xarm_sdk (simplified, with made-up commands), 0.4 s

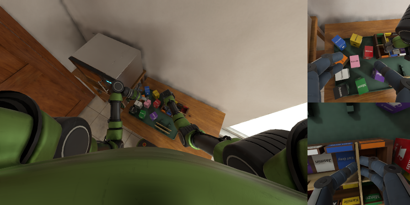R 461 -99 64, 5 10 -99, 43 90 11, 0, tips 0 -8 144, 12 8 146, -12 7 146. L 470 117 295, 47 -36 -81, -60 -80 0, 58, tips 0 38 146, 12 -37 146, -12 -37 146. Base. Head 5 66. Camera 92 6 1017, 40 4 -91, 9 -100 0
right.set_servo_cartesian([460.5, -99.0, 63.6, 173.8, 0.1, 154.6])
right.set_gripper_position(0)
right.move_thumb(0.0, -8.4, 144.3)
right.move_index(11.5, 7.5, 145.7)
right.move_middle(-11.5, 7.1, 145.7)
left.set_servo_cartesian([469.8, 116.6, 295.3, 179.8, -36.2, -36.9])
left.set_gripper_position(390)
left.move_thumb(0.0, 37.9, 145.5)
left.move_index(11.5, -37.0, 146.4)
left.move_middle(-11.5, -37.0, 146.4)
base.move(0.0, 0.0, 0.0)
head.move(5.0, 66.0)

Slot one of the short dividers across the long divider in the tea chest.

right.set_servo_cartesian([460.8, -98.7, 63.4, 173.8, 0.1, 154.6])
right.set_gripper_position(6)
right.move_thumb(0.0, -10.6, 144.4)
right.move_index(11.5, 9.3, 145.7)
right.move_middle(-11.5, 9.1, 145.8)
left.set_gripper_position(391)
left.move_thumb(0.0, 37.9, 145.7)
left.move_index(11.5, -36.6, 146.7)
left.move_middle(-11.5, -36.6, 146.7)
base.move(-0.1, 0.1, 0.0)
